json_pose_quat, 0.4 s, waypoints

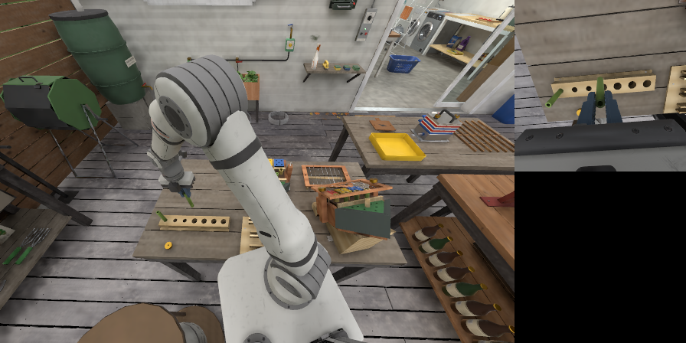R 453 294 192, 0 1 -100, -32 -95 -1, 14. Base. Head -17 50. Camera -2 127 789, 62 -19 -76, -29 -96 0
{"arm": {"position": [0.453, 0.294, 0.192], "rotation": [0.003, -0.987, 0.163, 0.001], "gripper": 0.014}, "base": [0.000, 0.000, 0.000], "head": [-0.299, 0.868]}

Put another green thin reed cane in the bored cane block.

{"arm": {"position": [0.476, 0.145, 0.209], "rotation": [0.001, -0.987, 0.163, 0.000], "gripper": 0.009}}
